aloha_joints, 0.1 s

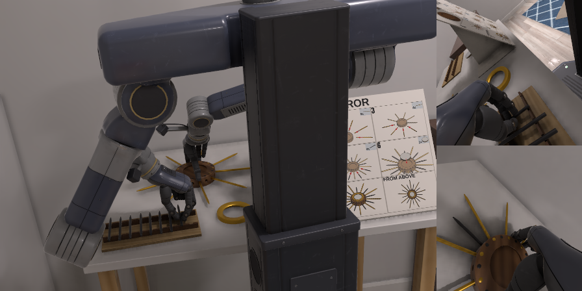R joints -1 69 -99 67 38 -66 84, 536 81 832, -4 1 -100, 100 3 -4, 96, tips 15 -17 120, 21 111 122, 4 110 124, -13 105 122, -28 101 104. L joints 94 34 -105 110 69 -89 -74, 298 160 830, 0 0 -100, 11 99 0, 1, tips 15 -39 124, 23 -55 126, 6 -54 126, -9 -41 63, -21 -40 57. Torso joints 602. Base. Camera -773 248 1479, 90 -17 -40, -22 -97 -9
[1.635, 0.590, -1.831, 1.917, 1.201, -1.551, -1.300, 0.01, 0.015, -0.039, 0.124, 0.023, -0.055, 0.126, 0.006, -0.054, 0.126, -0.009, -0.041, 0.063, -0.021, -0.040, 0.057, -0.025, 1.207, -1.724, 1.175, 0.658, -1.152, 1.462, 1.00, 0.015, -0.017, 0.120, 0.021, 0.111, 0.122, 0.004, 0.110, 0.124, -0.013, 0.105, 0.122, -0.028, 0.101, 0.104, 0.602, 0.000, 0.000, 0.000]

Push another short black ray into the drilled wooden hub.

[1.632, 0.590, -1.828, 1.916, 1.202, -1.552, -1.300, 0.00, 0.016, -0.051, 0.120, 0.022, -0.048, 0.123, 0.006, -0.047, 0.122, -0.010, -0.041, 0.060, -0.020, -0.041, 0.054, -0.027, 1.200, -1.732, 1.172, 0.643, -1.146, 1.474, 1.00, 0.014, -0.003, 0.123, 0.021, 0.096, 0.127, 0.005, 0.103, 0.125, -0.013, 0.103, 0.122, -0.028, 0.101, 0.105, 0.602, 0.000, 0.000, 0.000]
